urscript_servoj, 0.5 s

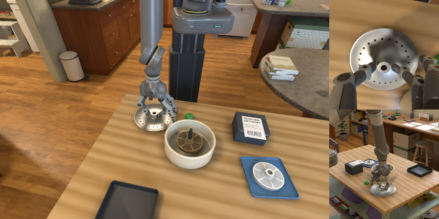R joints 35 50 5 120 -24 12 -94, 429 -218 37, 0 0 -100, 18 98 0, 37, tips 0 -32 176, 30 96 176, 0 29 178, -30 97 176. Torso joints 892. Base. Camera 1043 -203 594, -75 4 -66, 5 100 0
servoj([0.6100, 0.8800, 0.0816, 2.0956, -0.4185, 0.2057, -1.6414])
rq_move(193)
set_thumb([0.000, -0.032, 0.176])
set_index([0.030, 0.096, 0.176])
set_middle([0.000, 0.029, 0.178])
set_ring([-0.030, 0.097, 0.176])
set_torso([0.892])
set_base([0.000, 0.000, 0.0000])

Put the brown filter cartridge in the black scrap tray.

servoj([0.6088, 0.6944, 0.1352, 2.1618, -0.3447, 0.2898, -1.6924])
rq_move(174)
set_thumb([0.000, -0.037, 0.176])
set_index([0.030, 0.123, 0.158])
set_middle([0.000, 0.035, 0.178])
set_ring([-0.030, 0.123, 0.159])
set_base([0.000, 0.000, 0.0001])
